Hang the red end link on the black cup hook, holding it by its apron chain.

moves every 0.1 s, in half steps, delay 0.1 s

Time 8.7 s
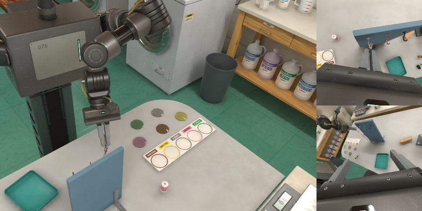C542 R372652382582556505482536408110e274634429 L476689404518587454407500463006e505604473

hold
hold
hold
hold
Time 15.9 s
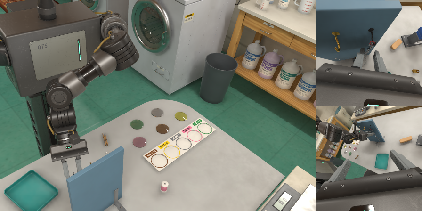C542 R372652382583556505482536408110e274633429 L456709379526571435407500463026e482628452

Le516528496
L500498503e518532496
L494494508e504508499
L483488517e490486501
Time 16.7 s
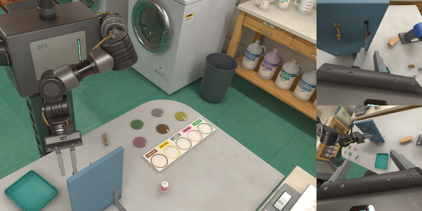C542 R372653382583556505482536408110e274634429 L449704385526571434407500463026e481628452

L466474537e479494499
L476482527e492514494
L487492513
hold
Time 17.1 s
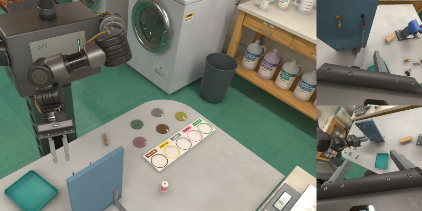C542 R372652382583556505482536408110e274634429 L442699392526571434407500463026e477626452

hold
hold
hold
hold
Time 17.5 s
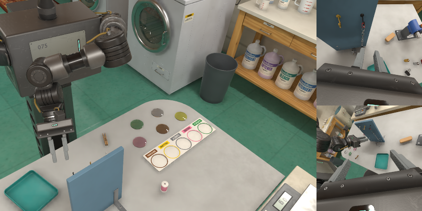C542 R372652382583556505482536408110e274633429 L442699392526571435407500463026e477626452

hold
hold
hold
hold
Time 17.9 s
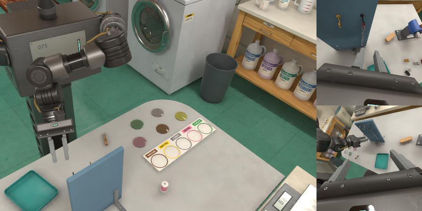C542 R372652382582556505482536408110e274633429 L442699392526571435407500463026e477626452

done
